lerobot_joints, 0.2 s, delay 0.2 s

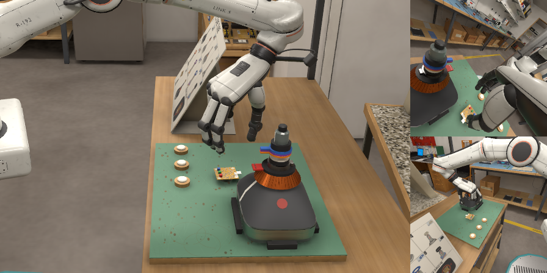R joints 12 58 50 -67 137 103, 639 -206 146, -1 0 -100, -98 -21 1, 76, tips 21 18 177, 34 115 178, 8 115 178, -14 57 94, -30 55 84. Torso joints 522. Base. Camera 173 -1197 720, 33 82 -46, 93 -35 3
{"j1.pos": 12.5, "j2.pos": 57.5, "j3.pos": 49.5, "j4.pos": -67.3, "j5.pos": 136.9, "j6.pos": 103.4, "grip.pos": 56, "thumb_x.pos": 21.1, "thumb_y.pos": 17.7, "thumb_z.pos": 176.5, "index_x.pos": 34.0, "index_y.pos": 115.3, "index_z.pos": 177.9, "middle_x.pos": 8.4, "middle_y.pos": 115.4, "middle_z.pos": 177.9, "ring_x.pos": -14.0, "ring_y.pos": 57.2, "ring_z.pos": 94.0, "little_x.pos": -30.0, "little_y.pos": 55.2, "little_z.pos": 84.5, "t1.pos": 521.9, "forward.pos": 0.0, "left.pos": 0.0, "turn_left.pos": 0.0}

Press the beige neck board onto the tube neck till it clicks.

{"j1.pos": 13.8, "j2.pos": 63.6, "j3.pos": 44.6, "j4.pos": -59.7, "j5.pos": 139.5, "j6.pos": 116.2, "grip.pos": 56, "thumb_x.pos": 21.2, "thumb_y.pos": 18.2, "thumb_z.pos": 176.5, "index_x.pos": 34.0, "index_y.pos": 115.2, "index_z.pos": 177.9, "middle_x.pos": 8.4, "middle_y.pos": 115.5, "middle_z.pos": 177.9, "ring_x.pos": -14.0, "ring_y.pos": 57.3, "ring_z.pos": 94.0, "little_x.pos": -29.8, "little_y.pos": 55.4, "little_z.pos": 84.2, "t1.pos": 521.9, "forward.pos": 0.0, "left.pos": 0.0, "turn_left.pos": 0.0}
